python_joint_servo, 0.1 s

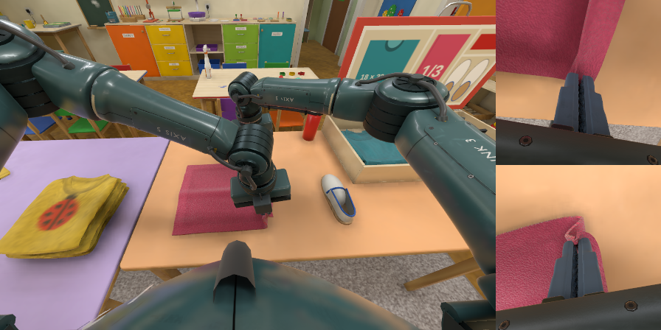R joints 94 9 -100 67 -90 90 -123, 544 -55 68, 3 -18 -98, 1 -98 18, 3. L joints 107 9 -109 114 -89 60 -74, 336 -57 69, 10 -18 -98, 1 -98 18, 3. Torso joints 257. Base. Head -3 45. Camera 110 -4 447, 71 -4 -71, -5 -100 0
right.servo_j([1.635, 0.154, -1.747, 1.164, -1.573, 1.578, -2.153])
right.gripper.move(0.003)
left.servo_j([1.871, 0.161, -1.898, 1.997, -1.554, 1.050, -1.298])
left.gripper.move(0.003)
torso.move(0.257)
base.move(0.000, 0.000, 0.000)
head.move(-0.051, 0.787)

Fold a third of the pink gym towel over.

right.servo_j([1.633, 0.043, -1.766, 1.077, -1.588, 1.605, -2.132])
right.gripper.move(0.000)
left.servo_j([1.863, 0.285, -1.920, 2.090, -1.607, 1.000, -1.310])
left.gripper.move(0.000)
head.move(-0.049, 0.787)
